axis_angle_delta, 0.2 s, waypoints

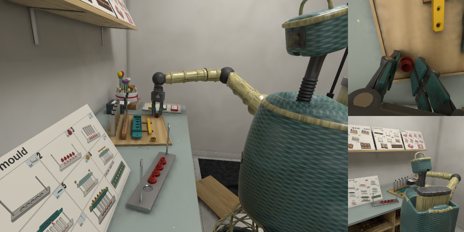R 753 -367 42, 1 0 -100, 100 8 1, 32. Base. Camera 282 745 474, 28 -89 -35, -94 -33 8

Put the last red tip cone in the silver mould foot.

position: 0.0 0.1 0.0; gripper: 1.2
base: 0.0 0.0 0.0
